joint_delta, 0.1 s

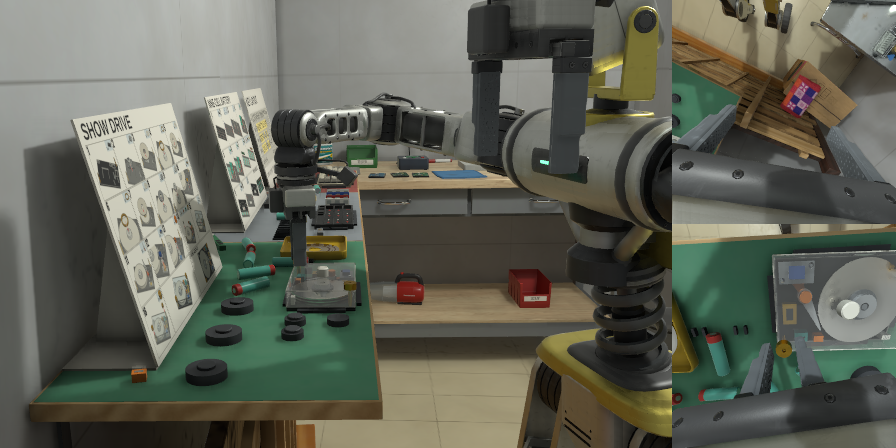R joints 104 72 -100 116 -85 91 -130, 382 -313 1055, 0 0 -100, 11 99 0, 27. L joints 155 54 -114 110 -46 106 -126, 310 240 1284, 0 0 -100, 0 100 0, 110. Torso joints 478. Base. Camera 608 734 1348, -26 -94 -22, -96 27 -2

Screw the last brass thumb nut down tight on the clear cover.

R484501519501497506231500 B500500500
